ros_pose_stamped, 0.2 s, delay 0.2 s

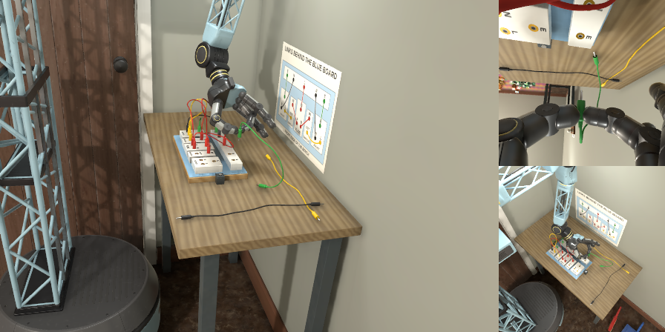R 543 -205 148, 21 -75 -63, 97 25 3, 3, tips 0 -15 158, 30 94 176, 0 11 161, -30 95 176. Camera 265 -1342 616, 24 86 -44, 97 -23 8
pose: {position: {x: 0.5433, y: -0.2050, z: 0.1484}, orientation: {x: 0.556, y: 0.712, z: -0.253, w: 0.348}}
gripper: {position: 0.0028}
thumb: {thumb_x: 0.0000, thumb_y: -0.0148, thumb_z: 0.1585}
index: {index_x: 0.0303, index_y: 0.0944, index_z: 0.1763}
middle: {middle_x: 0.0000, middle_y: 0.0113, middle_z: 0.1605}
ring: {ring_x: -0.0303, ring_y: 0.0947, ring_z: 0.1764}

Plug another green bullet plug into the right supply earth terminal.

pose: {position: {x: 0.5358, y: -0.1831, z: 0.0856}, orientation: {x: 0.583, y: 0.692, z: -0.247, w: 0.347}}
gripper: {position: 0.0000}
thumb: {thumb_x: 0.0000, thumb_y: 0.0004, thumb_z: 0.1479}
index: {index_x: 0.0303, index_y: 0.0946, index_z: 0.1762}
middle: {middle_x: 0.0000, middle_y: -0.0117, middle_z: 0.1446}
ring: {ring_x: -0.0303, ring_y: 0.0944, ring_z: 0.1766}
